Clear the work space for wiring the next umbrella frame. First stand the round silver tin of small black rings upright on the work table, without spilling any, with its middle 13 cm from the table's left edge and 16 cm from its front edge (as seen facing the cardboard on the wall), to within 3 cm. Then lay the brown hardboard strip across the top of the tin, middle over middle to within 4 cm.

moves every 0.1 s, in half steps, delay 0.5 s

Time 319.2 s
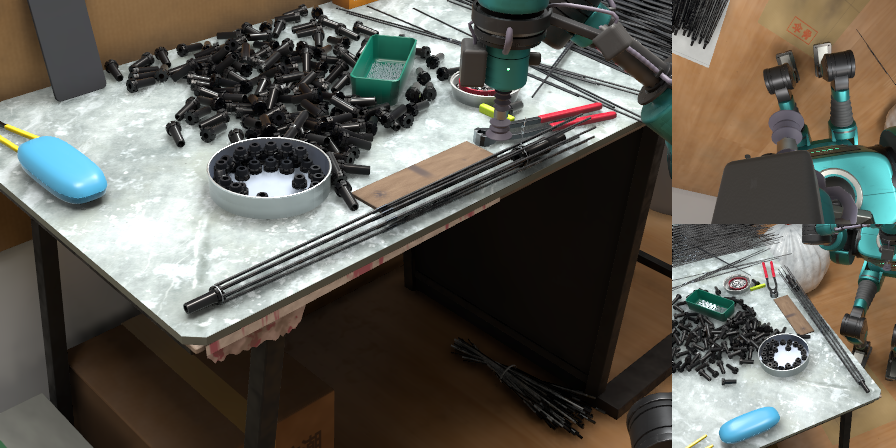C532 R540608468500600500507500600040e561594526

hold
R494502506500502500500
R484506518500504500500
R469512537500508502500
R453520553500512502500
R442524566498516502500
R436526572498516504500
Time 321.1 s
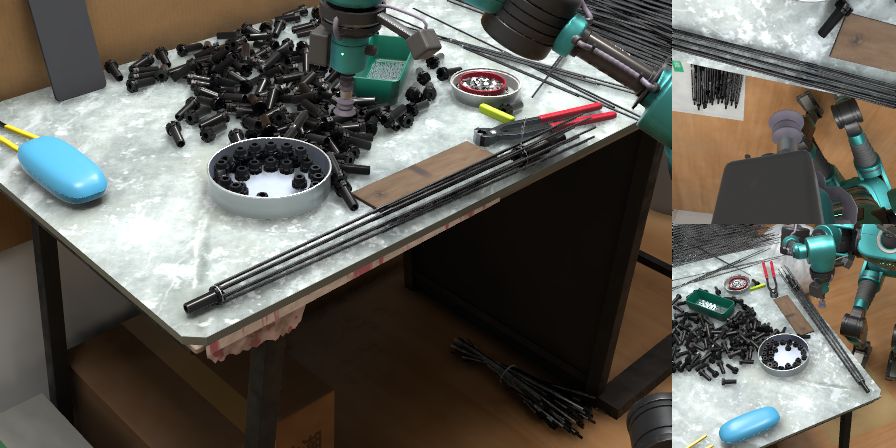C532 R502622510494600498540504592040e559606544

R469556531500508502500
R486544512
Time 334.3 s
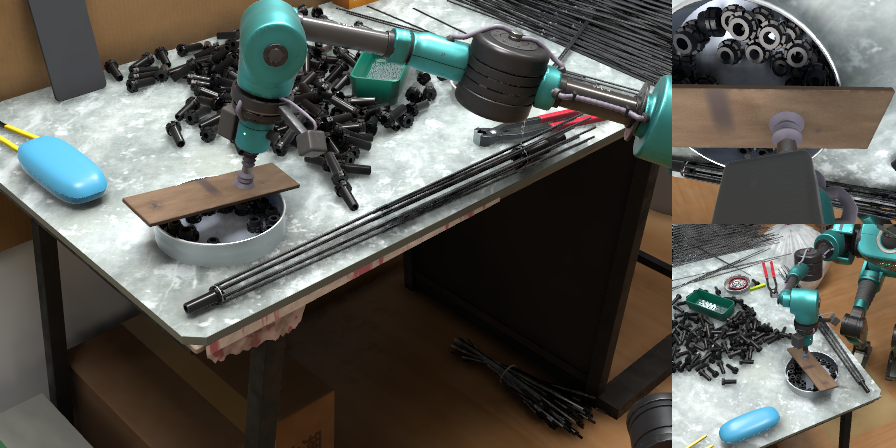C532 R474649513478598499554513583000e550621531

hold
hold
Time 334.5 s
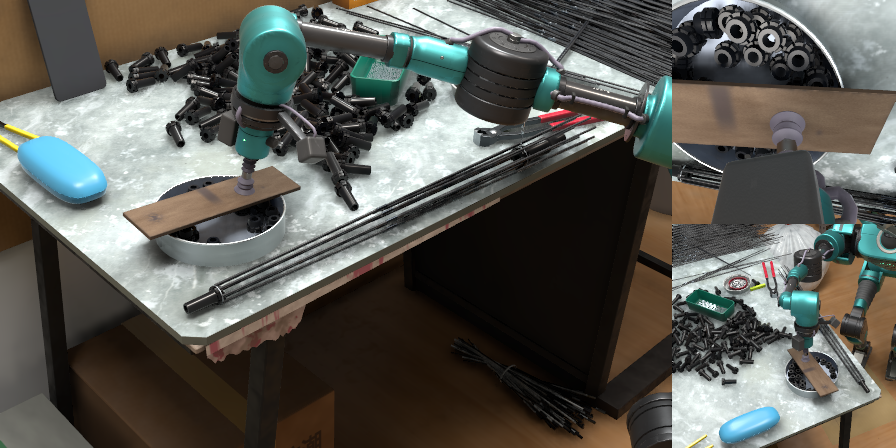C532 R474650513479598499554512583000e550621531

hold
R502488500
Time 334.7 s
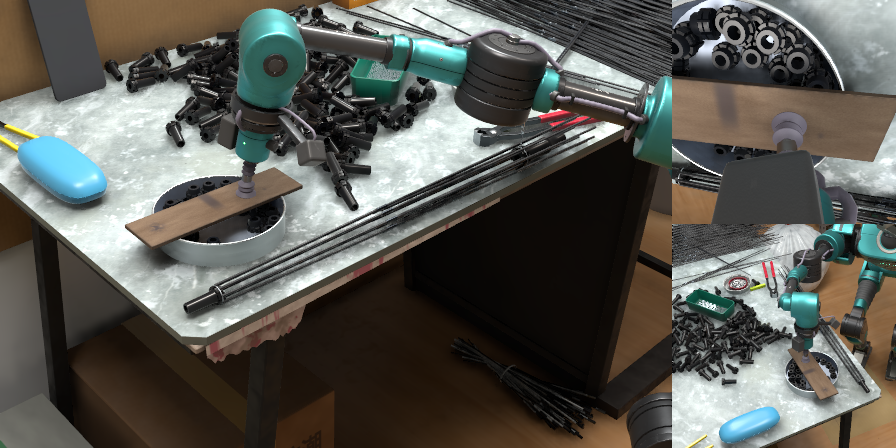C532 R474651513479598499554512583000e550622531

R508472502
R518450502
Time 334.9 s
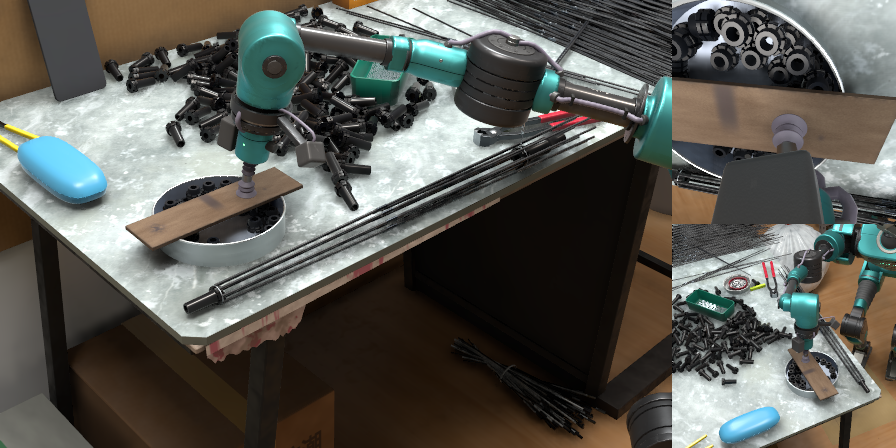C532 R474652513479598499554512583040e550622531

R530430501
R548422501
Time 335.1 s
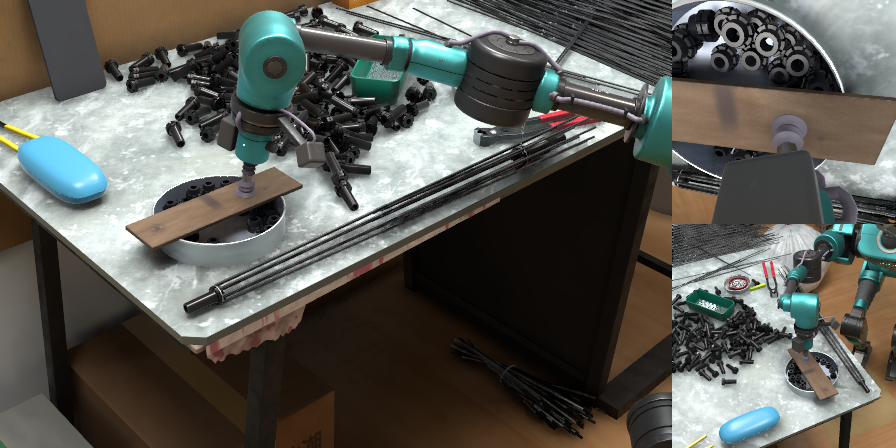C532 R474652513479598499554512583040e550622531

R562422502
R568430502
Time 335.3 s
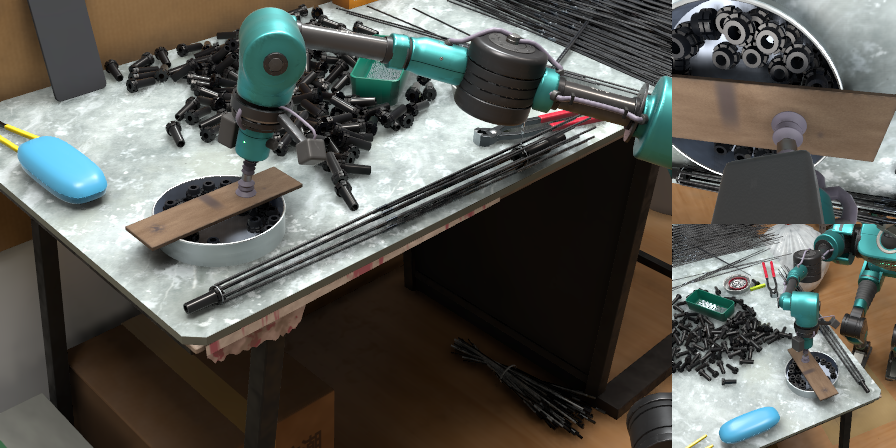C532 R475650513479598499554512583040e550622531

R566440502
R552454503
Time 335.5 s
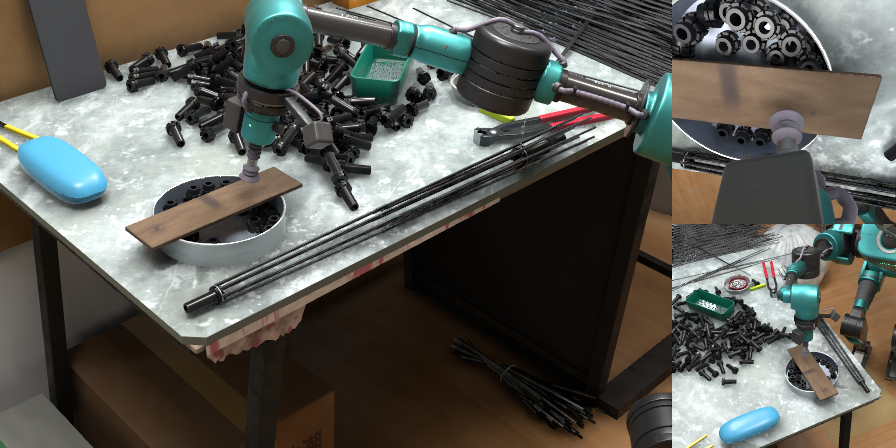C532 R477644513479598499554512583040e551619533

R534470501
R516486500
